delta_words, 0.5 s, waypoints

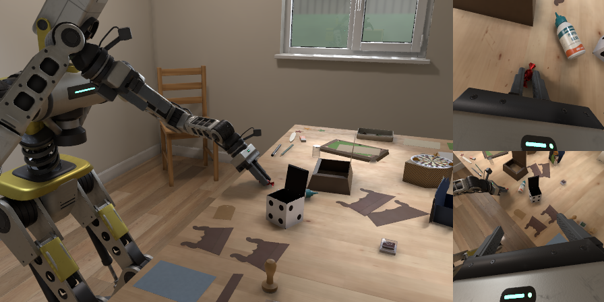R -161 181 842, 68 66 33, 55 -14 -83, 110. L 123 500 1184, 66 71 -27, -37 0 -93, 18. Camera 516, 0 32 95, 100 0 0

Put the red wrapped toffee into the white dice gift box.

L left 2 up 58 near 39 tipaway 1 ccw 5 tipleft 5 close 2
